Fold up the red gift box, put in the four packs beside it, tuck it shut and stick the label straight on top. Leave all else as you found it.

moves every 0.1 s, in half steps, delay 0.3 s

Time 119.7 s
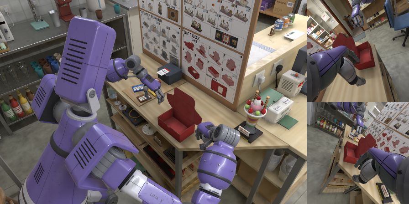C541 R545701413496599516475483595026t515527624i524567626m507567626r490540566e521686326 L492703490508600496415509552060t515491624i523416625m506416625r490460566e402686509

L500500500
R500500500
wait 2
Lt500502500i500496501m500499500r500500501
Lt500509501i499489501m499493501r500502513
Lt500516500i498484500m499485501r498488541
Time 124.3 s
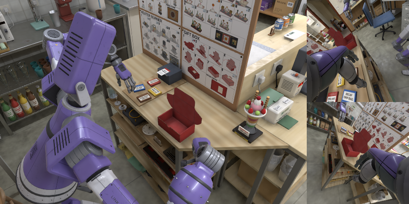C541 R535701392502599517507483598026t515527624i524567626m507567626r490540566e484685317 L455706524500600500433500574076t515499625i521408626m504407625r488407621e376630530

B501522458
B500517468
B500511479
B500505491
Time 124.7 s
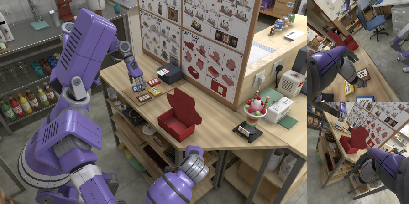C541 R528701384504599516522483596026t515527624i524567626m507567626r490540566e465685317 L469706527500600500445500583076t515499625i521408626m504407625r488407621e391630545

hold
hold
hold
hold
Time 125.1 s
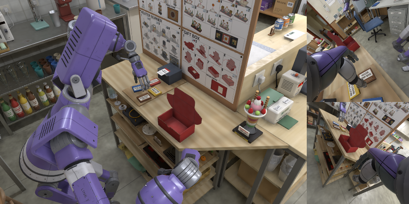C541 R526701382505599516526483595026t515527624i524567626m507567626r490540566e461685318 L473706527500600500448500585076t515499625i521408626m504407625r488407621e396630548

hold
hold
hold
hold
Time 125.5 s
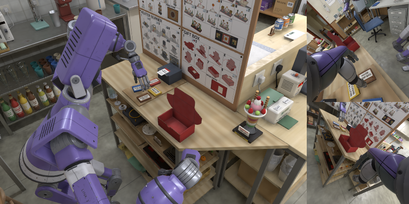C541 R526701382505599516526483595026t515527624i524567626m507567626r490540566e461685318 L473706527500600500448500585076t515499625i521408626m504407625r488407621e395630548

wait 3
L507538501500502500500
L514576501500506500500
L512592500
L505584502
L500568500
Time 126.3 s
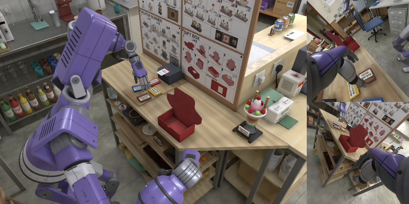C541 R525701382505599516526483595026t515527624i524567626m507567626r490540566e461685318 L474712527500600500449500586076t515499625i521408626m504407625r488407621e398635550

L500548500
L500526500
hold
hold
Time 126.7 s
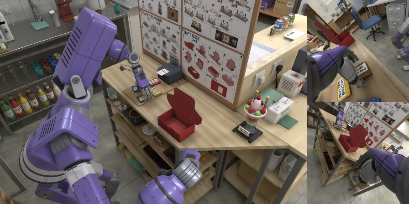C541 R526701382505599516526483595026t515527624i524567626m507567626r490540566e461685318 L475728527500600500450500587076t515499625i521408626m504407625r488407621e402644552

Lt499499500i500502500m500503500r500503500
Lt500493500i500508500m500508500r500509500
Lt500490500i500511500m500512500r500512500
L500502500t500489500i500511500m500512500r500512500
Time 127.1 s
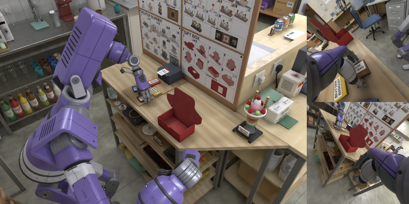C541 R526701382505599516526483595026t515527624i524567626m507567626r490540566e461685318 L475729527500600500450500587077t515499625i521408626m504407625r488407621e403645552

Lt500489500i500501500m500500499r500505500
Lt500489500i500498500m500499500r500504500
Lt500498500i500501500m500502500r499500500
L500504500498500501500t500493500i500506500m500505500r500499500
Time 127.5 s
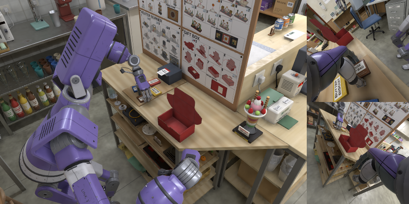C541 R526701382505599516526483595026t515527624i524567626m507567626r490540566e461685318 L475729527500600500450500587063t515494625i521416626m504415626r488420622e403645552

Lt501487499i500510499m500508499r500499500
Lt501484499i500511499
hold
Lr500503500
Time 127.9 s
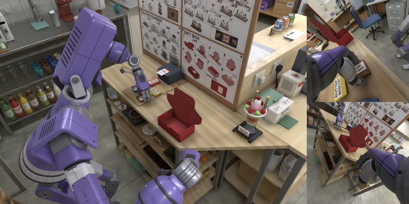C541 R526701382505599516526483595026t515527624i524567626m507567626r490540566e461685318 L475729527500600500450499587061t515491625i521416626m504415626r487421622e403645552

L497500502r500503500
L497486504
L499464503t500486498i500514499m500510499
L500436500
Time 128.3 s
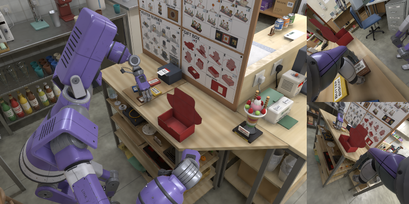C541 R526701382505599516526483595026t515527624i524567626m507567626r490540566e461685318 L475729526500600501450499587054t516485624i521417625m504416626r487420622e403645552

L499422498t500484497r501503499
L500418500
L500430500
L500452500
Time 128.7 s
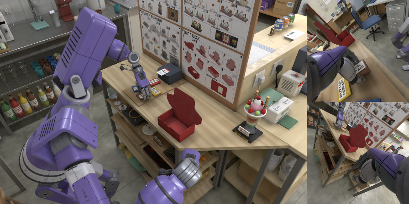C541 R526701382505599516526483595026t515527624i524567626m507567626r490540566e461685318 L475720527500600500450500587051t516486624i521420625m504421625r487421622e400638551

L500472500
L501484502
hold
L500498500
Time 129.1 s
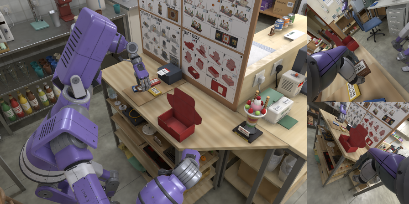C541 R526701382505599516526483595026t515527624i524567626m507567626r490540566e461685318 L475708527500600500450500587051t516486624i521420625m504421625r488422621e397634549

hold
hold
hold
L527502462500496500500t501482498r500501500e522510506
L552504425500492500500
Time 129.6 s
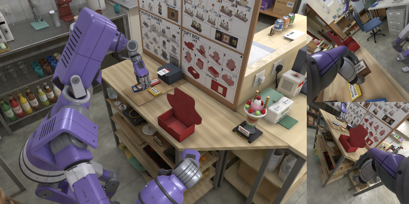C541 R526701382505599516526483595026t515527624i524567626m507567626r490540566e461685318 L475706527500600500450500587051t516486624i521420625m504421625r488422621e397633549

L561504408500492500500
L557502413500492500500
L554502417499492498500e555670508
L554502424499490498500
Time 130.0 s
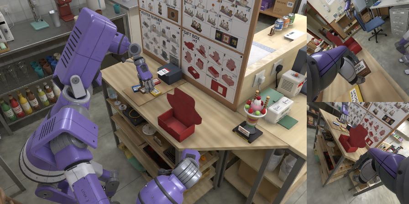C541 R526701382505599516526483595026t515527624i524567626m507567626r490540566e461685318 L483707515499600500447499585051t516486624i521420626m504421625r488421621e404640552

L560500418499490498500
L561502413502490499500
L563502405502490499500
L564502406499492498500
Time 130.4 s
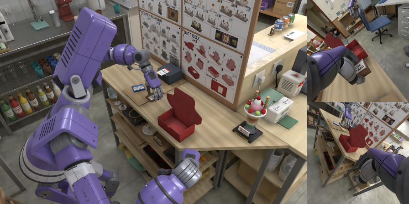C541 R526701382505599516526483595026t515527624i524567626m507567626r490540566e461685318 L494707498499600500441500581051t516486625i521420626m504421625r488421621e418674550

L565506408499494498500
L568510409
L563522416
L550544438
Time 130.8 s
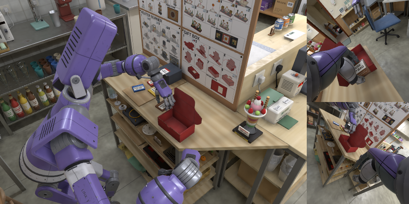C541 R526701382505599516526483595026t515527624i524567626m507567626r490540566e461685318 L508708478499600500437500577051t516486625i521420626m504421625r488421621e440688539

L532568459
L515586482
L503584496
L499562503
